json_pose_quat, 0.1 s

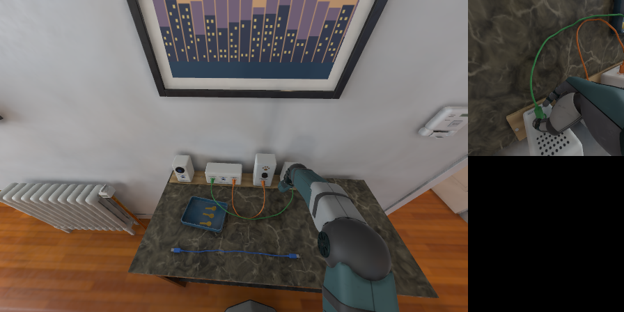R 375 632 74, 71 33 -62, -69 15 -71, 18, tips 16 24 124, 15 71 125, 7 43 73. Base. Head 75 45. Camera -38 252 769, 18 68 -71, 97 -26 0
{"arm": {"position": [0.375, 0.632, 0.074], "rotation": [0.411, -0.635, 0.637, -0.148], "gripper": 0.018, "thumb": [0.016, 0.024, 0.124], "index": [0.015, 0.071, 0.125], "middle": [0.007, 0.043, 0.073]}, "base": [0.000, 0.000, 0.000], "head": [1.308, 0.787]}

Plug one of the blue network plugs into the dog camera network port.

{"arm": {"position": [0.359, 0.622, 0.089], "rotation": [0.415, -0.625, 0.645, -0.145], "gripper": 0.020, "thumb": [0.016, 0.022, 0.124], "middle": [0.007, 0.043, 0.075]}}
